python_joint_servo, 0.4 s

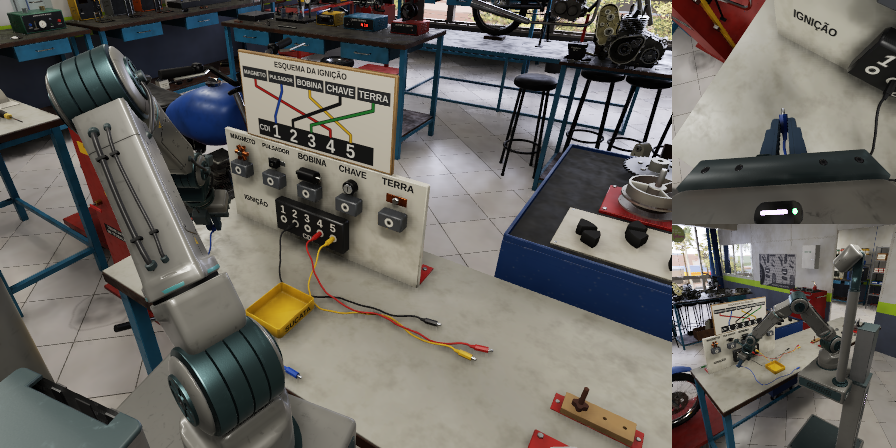R joints -67 37 -30 107 28 15 -3, 512 384 113, 43 18 -88, 40 -92 1, 11. Torso joints 591. Base. Camera -230 -280 714, 77 35 -54, 41 -91 -1
arm.servo_j([-1.167, 0.651, -0.526, 1.864, 0.496, 0.264, -0.059])
arm.gripper.move(0.011)
torso.move(0.591)
base.move(0.000, 0.000, 0.000)

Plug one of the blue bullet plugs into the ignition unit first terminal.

arm.servo_j([-1.204, 0.745, -0.730, 1.820, 0.561, 0.350, 0.133])
arm.gripper.move(0.000)
